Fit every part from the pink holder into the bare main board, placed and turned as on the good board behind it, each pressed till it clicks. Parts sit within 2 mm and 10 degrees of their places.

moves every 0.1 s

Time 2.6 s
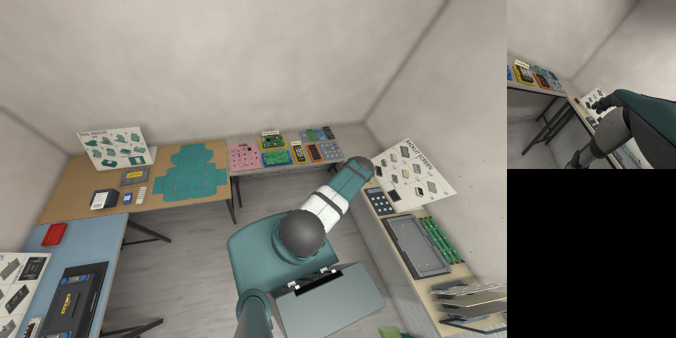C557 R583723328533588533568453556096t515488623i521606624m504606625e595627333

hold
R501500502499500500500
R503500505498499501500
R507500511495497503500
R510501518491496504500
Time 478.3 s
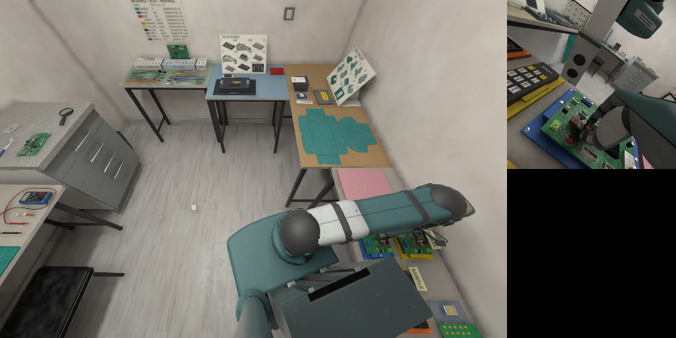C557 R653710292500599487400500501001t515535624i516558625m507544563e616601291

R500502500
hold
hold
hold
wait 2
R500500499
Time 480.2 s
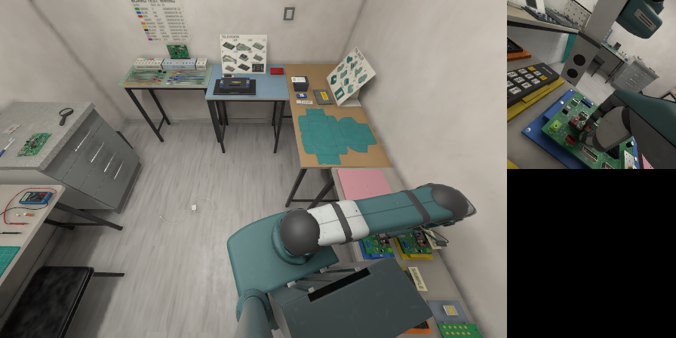C557 R653709291500599487400500501005t515532624i516561625m507544565e615599291

R500484500t500499500m500499507
R500487500
Rm499501504
Rm499500502
Rm500500502
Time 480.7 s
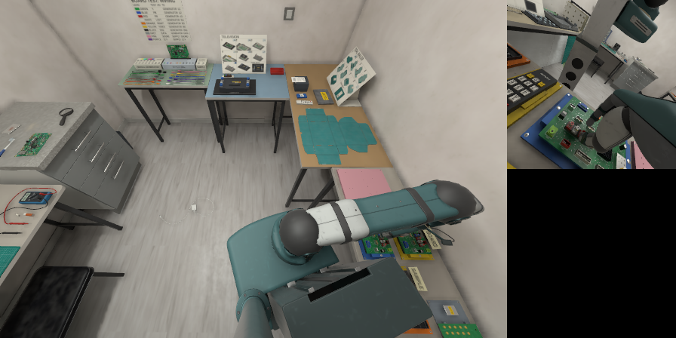C557 R653704291500599487400500501007t515532624i515563625m506544572e615595291

Rm500500502
R500500501t500504500i501495500m500500502
hold
Ri501495500
Rt500503500i500495500
Rt500503500i500495500
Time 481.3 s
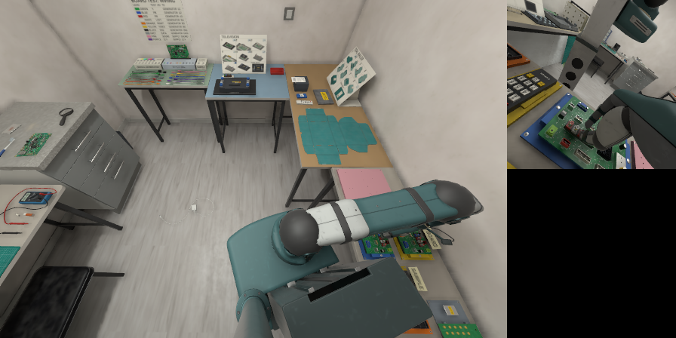C557 R653704292500599487400500501000t515535624i516558625m506543574e615595291

Rt500503500i500495500
Rt500503500i501495499
R500502500t500503500
R500505500t500503501
R500507500t500504500i500499500
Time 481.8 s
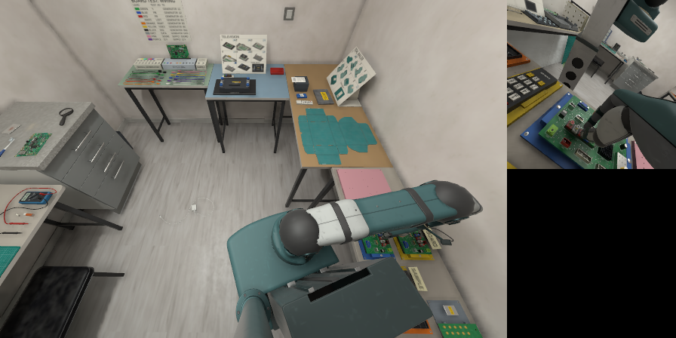C557 R653705292500599487400500501000t515539624i517552625m506543574e615596291

R500507500t500501499i499500500
R500507500t500507497i501493498m500500499
R500507500m500500498
R500507500m500500497
hold
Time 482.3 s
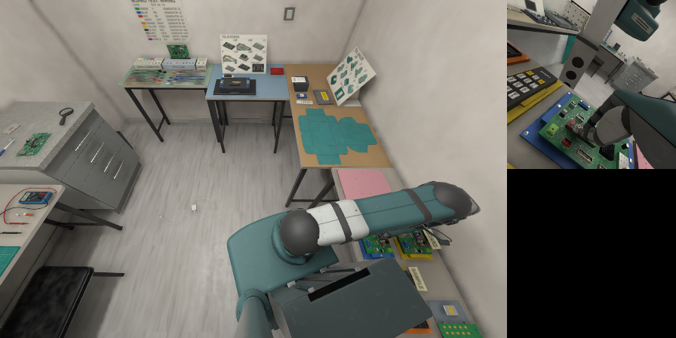C557 R653707292500599487400500501000t515539624i517550625m506543572e615597291

R501507499m500500498
hold
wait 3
R501501500t501506498i501497498
Rt501500499i500503500m500500502
Rt500494500i499509500m500500503
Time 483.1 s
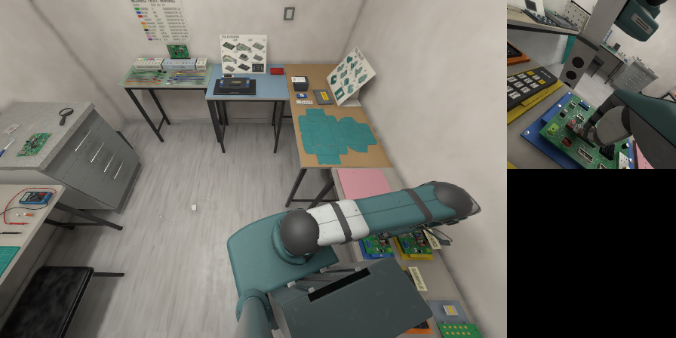C557 R653706292500599487400500501000t515539624i517552625m506543571e615597291

Rt500491501i498511501m500500504
R500499500i498512501
R500496500
R499494500t500498500i500502500
R500494500
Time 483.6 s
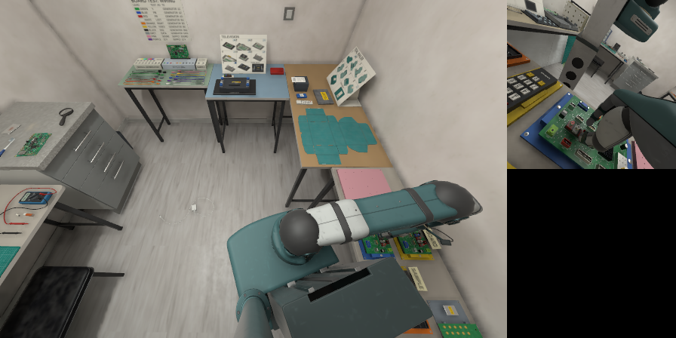C557 R653705292500599487400500501007t515531625i515563625m506543575e615596291

R500494500
R500494500
hold
hold
R500500500
hold
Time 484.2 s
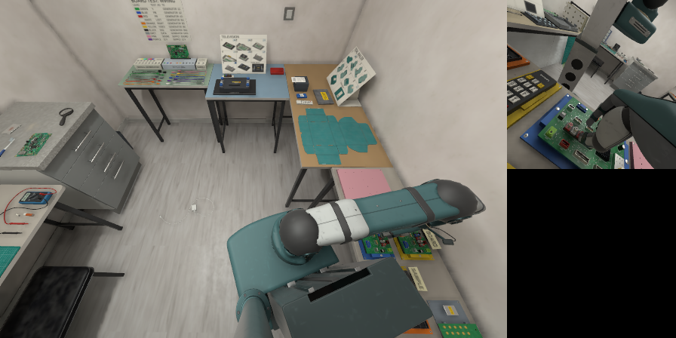C557 R653703292500599487400500501007t515531625i516563625m506543575e614594291

R499499500t500495500i500506500
R496494499t500483500i500517500
R492487498t500472500i499529500
R484478497t500467500i499532500
R475472496t500473499i500525499
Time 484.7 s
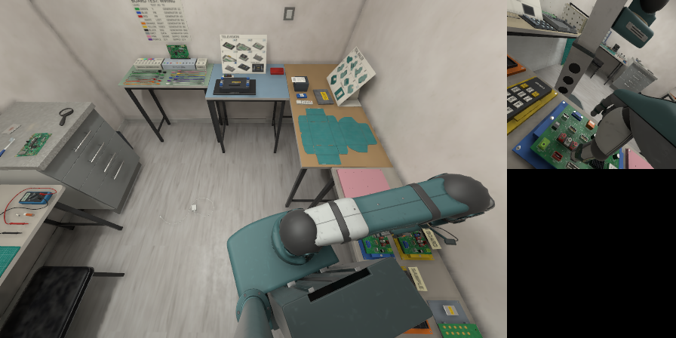C557 R648696291500599487400500501054t515500626i515595626m506543575e612587290

R467468495t500482497i500516497
R462468493i501507498
R464472493t500496499
R470478495
R480487497
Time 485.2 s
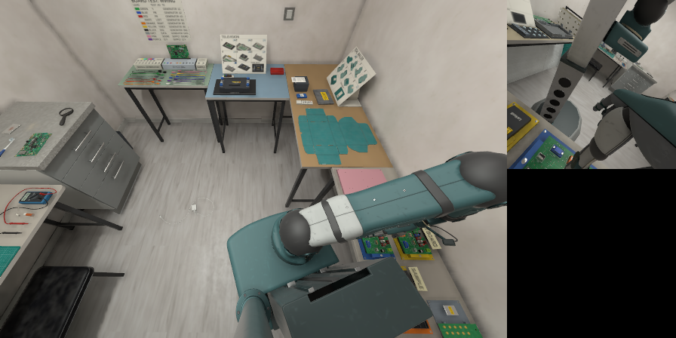C557 R631682288501599487400501501072t515488623i516605624m506543575e602565289

R488495498
R494499498
hold
hold
hold
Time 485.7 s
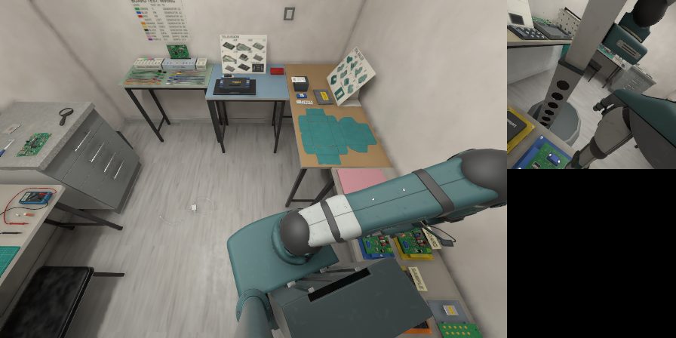C557 R628682287500599487400500501071t515488623i516605624m506543575e600563288

hold
hold
hold
hold
hold
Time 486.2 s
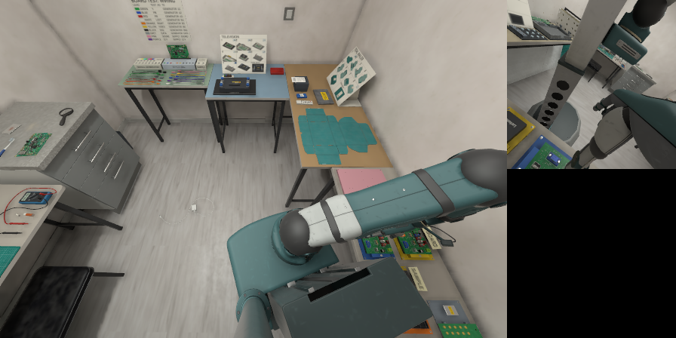C557 R628682287500599487400500501071t515488623i516605624m506543575e600563288

done
